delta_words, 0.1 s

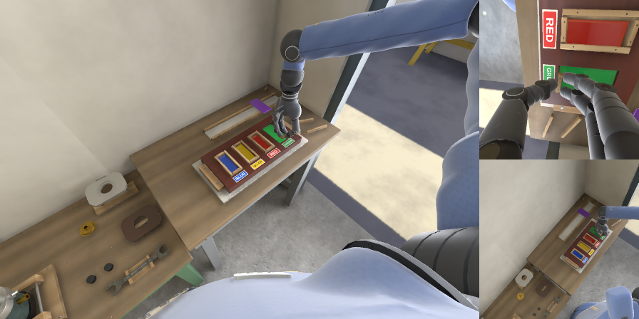R 197 651 625, 7 99 -9, -63 11 77, 5, tips 0 -14 176, 15 15 178, -15 12 178. Base. Head -13 53. Camera 734, 0 80 60, 100 0 0

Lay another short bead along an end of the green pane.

R down 2 away 1 tipnear 1 ccw 2 tipleft 1 close 5t500509496i500494498m500494498 E500499
